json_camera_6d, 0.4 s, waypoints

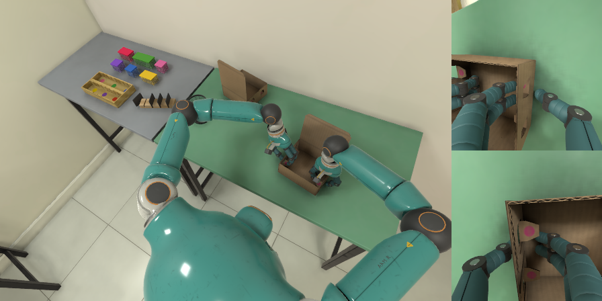R 374 114 932, 17 54 83, -74 -49 47, 24, tips 0 -21 146, 12 20 146, -12 21 147. L 241 33 979, 37 67 64, -66 -29 69, 25, tips 0 21 145, 12 -22 147, -12 -20 146. Base. Camera 1811, -13 -52 -84
{"right": {"position": [0.374, 0.114, 0.932], "rotation": [-0.655, 0.689, -0.311, -0.736, -0.486, 0.471], "gripper": 0.024, "thumb": [0.000, -0.021, 0.146], "index": [0.012, 0.020, 0.146], "middle": [-0.012, 0.021, 0.147]}, "left": {"position": [0.241, 0.033, 0.979], "rotation": [-0.653, 0.680, -0.334, -0.660, -0.294, 0.691], "gripper": 0.025, "thumb": [0.000, 0.021, 0.145], "index": [0.012, -0.022, 0.147], "middle": [-0.012, -0.020, 0.146]}, "base": [0.000, 0.000, 0.000]}

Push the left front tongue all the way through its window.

{"right": {"position": [0.372, 0.101, 0.907], "rotation": [-0.647, 0.705, -0.291, -0.755, -0.538, 0.375], "gripper": 0.059, "thumb": [0.000, -0.034, 0.146], "index": [0.012, 0.043, 0.147], "middle": [-0.012, 0.037, 0.146]}, "left": {"position": [0.238, 0.018, 0.958], "rotation": [-0.648, 0.698, -0.306, -0.654, -0.304, 0.693], "gripper": 0.051, "thumb": [0.000, 0.034, 0.145], "index": [0.012, -0.034, 0.147], "middle": [-0.012, -0.033, 0.146]}, "base": [0.000, 0.000, 0.001]}
